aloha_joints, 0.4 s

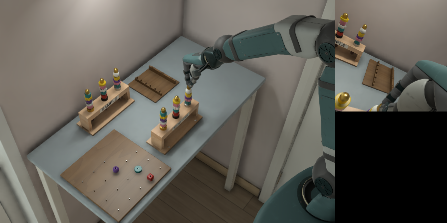R joints 3 13 118 11 9, 583 -4 177, 2 9 -100, 99 -17 0, 0, tips 15 40 125, 17 51 125, 7 43 73. Torso joints 582. Base. Camera -91 673 1090, 51 -44 -74, -64 -76 2
[0.047, 0.230, 2.058, 0.197, 0.156, 0.00, 0.015, 0.040, 0.125, 0.017, 0.051, 0.125, 0.007, 0.043, 0.073, 0.582, 0.000, 0.000, 0.000]

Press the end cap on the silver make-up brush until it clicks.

[0.048, 0.257, 2.066, 0.168, 0.155, 0.00, 0.016, 0.046, 0.123, 0.018, 0.045, 0.123, 0.007, 0.043, 0.067, 0.581, 0.000, 0.000, 0.000]
